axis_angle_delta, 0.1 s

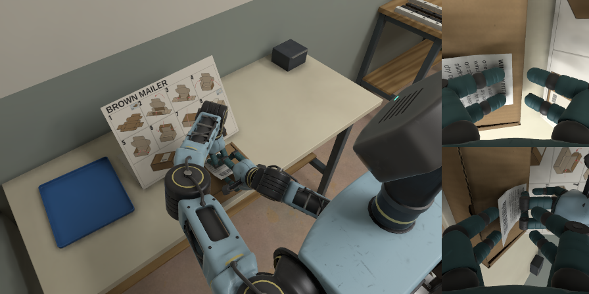R 476 -14 921, 82 -2 -58, 58 -2 82, 39, tips 18 -28 131, 19 27 131, -19 27 131, -19 -28 131. L 582 -17 873, 15 -1 -99, 99 -2 15, 23, tips 19 20 109, 19 -19 109, -19 -19 109, -19 19 109. Base. Camera -2 357 1720, 53 -38 -75, -60 -80 -2

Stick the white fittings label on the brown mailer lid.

right position: -0.6 0.0 0.0; gripper: 4.0; thumb: 0.0 0.0 -0.1; index: 0.0 0.1 0.1; middle: 0.0 0.0 0.0; ring: 0.0 0.0 0.0
left position: 0.0 0.0 -0.8; rotation: 0.34 -0.91 0.25 0.3; gripper: 3.2; thumb: 0.0 -0.1 0.0; index: 0.0 -1.0 0.6; middle: 0.0 -0.8 0.6; ring: 0.0 0.0 0.1
base: 0.0 0.0 0.0
